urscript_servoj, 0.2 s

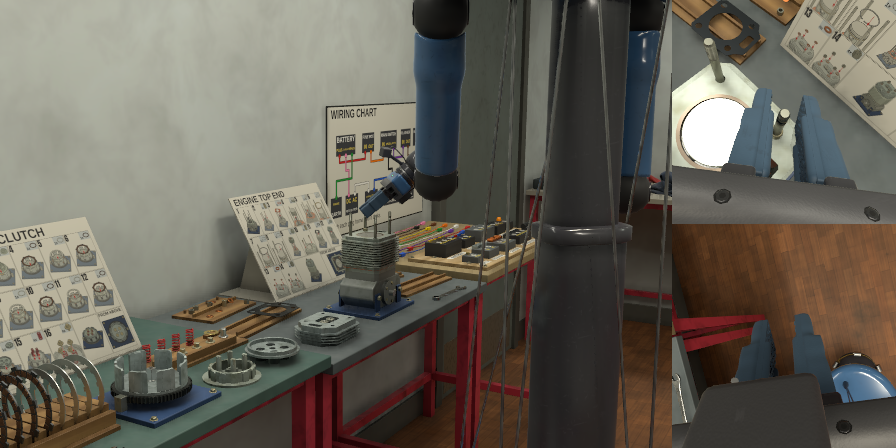R joints 32 -14 143 0 -98 20, 365 -390 1099, 44 -26 -86, -74 -65 -18, 17. L joints -19 14 88 -51 -105 -93, 522 244 1023, 11 76 -64, 99 -15 0, 20. Torso joints 818. Base. Camera -1556 812 1349, 96 -23 -17, -23 -97 0
servoj([0.5549, -0.2470, 2.4927, 0.0087, -1.7039, 0.3484]) # right
rq_move(208) # right
servoj([-0.3246, 0.2361, 1.5429, -0.8956, -1.8376, -1.6210]) # left
rq_move(201) # left
set_torso([0.818])
set_base([0.000, 0.000, 0.0000])

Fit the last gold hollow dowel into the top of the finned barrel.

servoj([-0.3163, 0.2417, 1.6414, -0.9194, -1.8878, -1.7297]) # left
set_base([0.000, 0.000, 0.0001])
